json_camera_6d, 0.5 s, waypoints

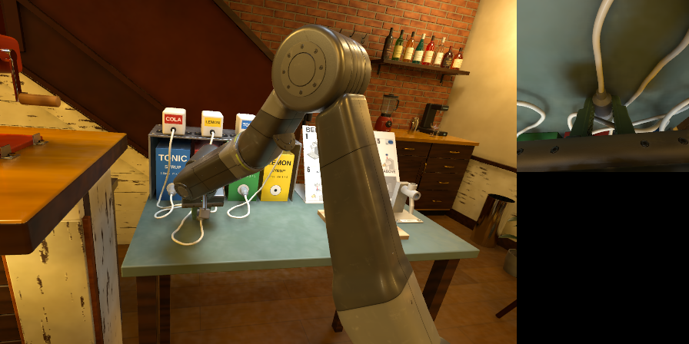R -172 126 800, -24 65 72, -95 0 -31, 23. Base. Camera 411, 11 -94 -32
{"arm": {"position": [-0.172, 0.126, 0.800], "rotation": [0.203, 0.762, -0.615, -0.950, 0.000, -0.313], "gripper": 0.023}, "base": [0.000, 0.000, 0.000]}

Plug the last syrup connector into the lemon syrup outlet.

{"arm": {"position": [-0.167, 0.132, 0.784], "rotation": [0.203, 0.760, -0.617, -0.950, -0.001, -0.313], "gripper": 0.000}, "base": [0.000, 0.000, 0.000]}
